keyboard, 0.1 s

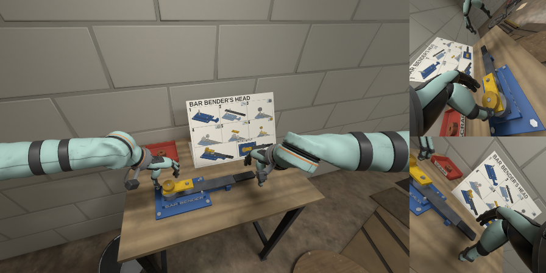R 157 394 324, 0 100 0, -26 0 97, 71, tips 13 -2 105, 18 81 106, 4 81 105. L -125 427 322, 0 100 0, -81 0 -59, 52, tips 15 -7 105, 17 -72 106, 3 -71 106. Base. Camera 548, 0 61 79, 100 0 0

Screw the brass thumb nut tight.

L> a5 r9 s2 q2 z24 thumb 0 1 0 index 0 -1 0 middle 0 -2 0
